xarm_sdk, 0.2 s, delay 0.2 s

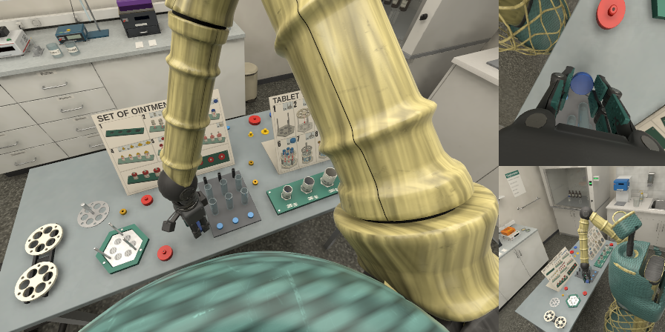R 450 30 950, 1 0 -100, 93 35 1, 37. Base. Head -20 51. Camera 122 -25 1602, 59 -21 -78, -34 -94 0
arm.set_servo_cartesian([449.8, 30.0, 950.1, 179.7, 0.2, 110.8])
arm.set_gripper_position(284)
base.move(0.0, 0.0, 0.0)
head.move(-19.6, 51.3)

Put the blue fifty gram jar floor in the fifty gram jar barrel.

arm.set_servo_cartesian([447.6, -45.8, 1001.9, 180.0, 0.2, 102.3])
arm.set_gripper_position(0)
